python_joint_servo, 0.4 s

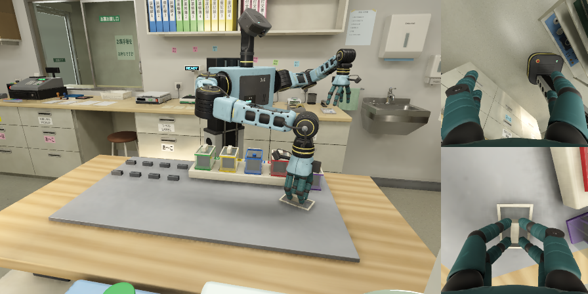R joints 85 40 -92 70 88 -84 -75, 574 -261 885, 0 0 -100, -26 96 0, 9, tips 18 -11 131, 19 14 131, -19 13 131, -19 -12 131. L joints 116 102 -88 125 -78 116 -65, 301 420 1065, 0 0 -100, 0 -100 0, 112, tips 19 66 131, 19 -66 131, -19 -66 131, -19 66 131. Torso joints 673. Base. Camera 961 -855 1281, -74 58 -34, 61 79 0
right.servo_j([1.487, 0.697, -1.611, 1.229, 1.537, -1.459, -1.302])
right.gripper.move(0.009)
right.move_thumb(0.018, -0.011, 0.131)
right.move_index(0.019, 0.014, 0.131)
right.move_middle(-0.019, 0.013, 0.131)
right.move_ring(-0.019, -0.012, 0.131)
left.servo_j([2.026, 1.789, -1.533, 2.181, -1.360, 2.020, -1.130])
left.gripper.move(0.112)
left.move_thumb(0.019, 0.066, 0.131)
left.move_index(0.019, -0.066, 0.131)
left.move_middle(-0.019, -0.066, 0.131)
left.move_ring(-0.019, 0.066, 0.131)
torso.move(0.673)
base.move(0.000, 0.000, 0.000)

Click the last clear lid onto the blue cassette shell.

right.servo_j([1.496, 0.699, -1.607, 1.232, 1.540, -1.472, -1.302])
right.gripper.move(0.000)
right.move_thumb(0.018, 0.009, 0.119)
right.move_index(0.019, -0.016, 0.113)
right.move_middle(-0.019, -0.017, 0.113)
right.move_ring(-0.019, 0.018, 0.112)
